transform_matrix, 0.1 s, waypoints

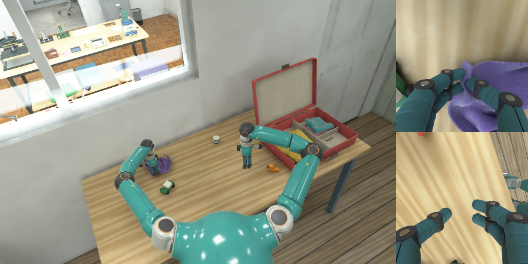R 470 -173 226, 0 0 -100, -100 1 0, 29, tips 0 -24 145, 12 23 147, -12 22 146. L 628 354 43, 0 1 -100, 90 43 0, 0, tips 0 13 145, 12 -3 147, -12 -3 146. Base. Camera -478 44 1334, 74 1 -67, -7 -99 -9
right matrix: -0.008 -1.000 0.004 0.470 -1.000 0.008 0.000 -0.173 0.000 -0.004 -1.000 0.226; gripper: 0.029; thumb: 0.000 -0.024 0.145; index: 0.012 0.023 0.147; middle: -0.012 0.022 0.146
left matrix: -0.428 0.904 -0.003 0.628 0.904 0.428 0.011 0.354 0.011 0.002 -1.000 0.043; gripper: 0.000; thumb: 0.000 0.013 0.145; index: 0.012 -0.003 0.147; middle: -0.012 -0.003 0.146
base: 0.000 0.000 0.000

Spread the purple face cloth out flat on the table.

right matrix: -0.011 -1.000 0.010 0.470 -1.000 0.011 0.001 -0.173 -0.001 -0.010 -1.000 0.226; index: 0.012 0.022 0.147; middle: -0.012 0.022 0.147
left matrix: -0.425 0.905 -0.001 0.631 0.905 0.425 0.012 0.352 0.011 0.004 -1.000 0.072; thumb: 0.000 -0.017 0.127; index: 0.012 0.022 0.132; middle: -0.012 0.019 0.132
